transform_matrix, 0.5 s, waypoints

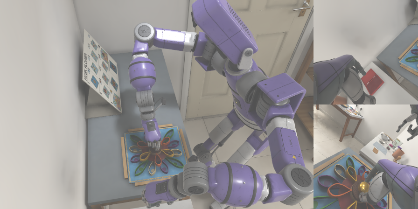R 447 -16 67, 0 0 -100, 19 98 0, 14, tips 15 27 124, 15 67 125, 6 44 63, -10 42 56. L 578 283 221, 1 0 -100, -87 50 -1, 41, tips 15 -8 124, 15 -85 125, 6 -43 74, -10 -41 66. Base. Camera 742 635 1106, -29 -61 -74, -90 43 -1
right matrix: -0.981 0.193 0.001 0.447 0.193 0.981 0.004 -0.016 0.000 0.004 -1.000 0.067; gripper: 0.014; thumb: 0.015 0.027 0.124; index: 0.015 0.067 0.125; middle: 0.006 0.044 0.063; ring: -0.010 0.042 0.056
left matrix: -0.499 -0.867 0.009 0.578 -0.867 0.499 0.004 0.283 -0.008 -0.006 -1.000 0.221; gripper: 0.041; thumb: 0.015 -0.008 0.124; index: 0.015 -0.085 0.125; middle: 0.006 -0.043 0.074; ring: -0.010 -0.041 0.066
base: 0.000 0.000 0.000

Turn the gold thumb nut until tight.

right matrix: -1.000 0.031 0.000 0.448 0.031 1.000 0.003 -0.015 0.000 0.003 -1.000 0.068; gripper: 0.017; thumb: 0.015 0.024 0.124; index: 0.015 0.070 0.125
left thumb: 0.015 -0.009 0.124; middle: 0.006 -0.043 0.075; ring: -0.010 -0.040 0.065
